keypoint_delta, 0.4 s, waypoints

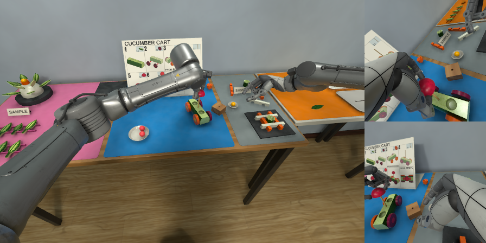R 282 419 583, -70 71 -6, -9 0 100, 17, tips 15 28 134, 17 74 135, 7 47 81, -11 44 71. L 79 431 609, 7 100 -1, -41 2 -91, 26, tips 15 -22 122, 17 -80 124, 7 -47 80, -11 -44 71. Base. Camera 556, 0 71 71, 100 0 0

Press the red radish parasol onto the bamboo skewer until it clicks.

R500499501500501503501501494t500500500i500500500r500500500 L500500499498500497502500505t499501500i500501500m500500497r500500497 B500499500
